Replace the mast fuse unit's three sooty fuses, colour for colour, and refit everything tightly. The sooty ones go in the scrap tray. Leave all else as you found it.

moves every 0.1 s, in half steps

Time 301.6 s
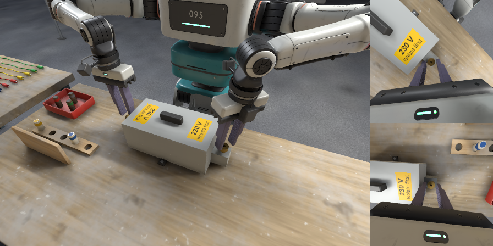C543 R449611382510599495414511550034e396543444 L525611347490599505590507544034e605533358

R500500500490394506500e501506497 L500500500510396494500
R500500500491396505500 L502500499509396495500
R500500500491396505500 L500500500509394495500
R500504500489402504500e500506500 L498502501510402497500
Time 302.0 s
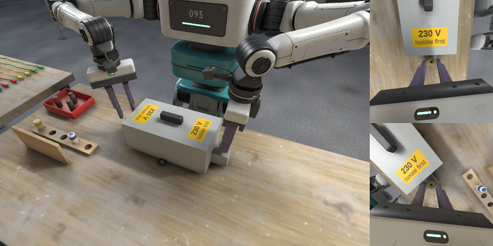C543 R449611382510599496407508464034e396545444 L525611347490599504522498597034e604531359

R502516499492438502500 L498516501508440498500
R503526498498478501500 L498528501503478498500
R503520498 L498520501
hold
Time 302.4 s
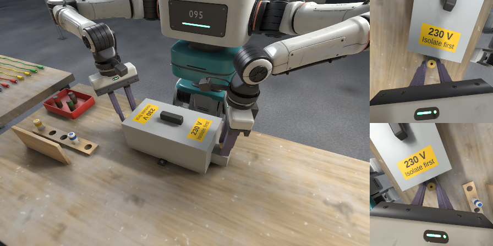C543 R450615381510599496415506447034e396547443 L525615347490599505504496600034e603532358

R500500500 L501500502
R500500500500500500489 L500500500500502500488
hold
hold
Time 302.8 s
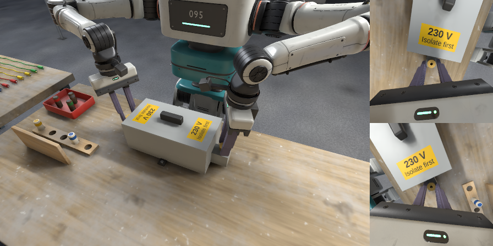C543 R450615381510599496415506447028e396547443 L525615347490599505505496600034e603532358

hold
hold
hold
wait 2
R500500500503544498500 L500500500495544503500e501498502
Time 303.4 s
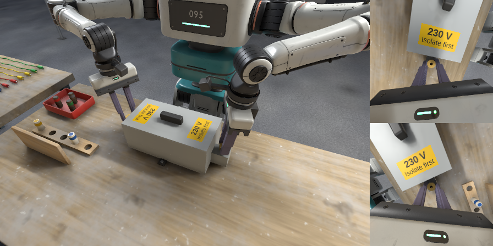C543 R450615381510599496413506450027e396547443 L525615347490599505509496599027e603532358

R500500500509588495500 L500500500491588505500
R500500500510604494500 L500500500490602506500
R500500500512606493500e502488499 L500502500489604504500
R500500500509606492500 L500502500489604504500
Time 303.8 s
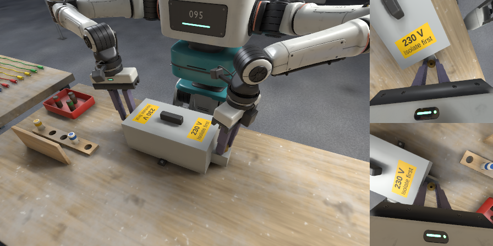C543 R450615381509600496404510526028e396545443 L525615348491599505576504565027e603534358

R500500500509606492500 L500500500490604506500e503502501
R500500500510604494500 L500500500488604507500
R500500500510604494500 L500500500489606509500
R500500500510606494500 L500500500491606508500
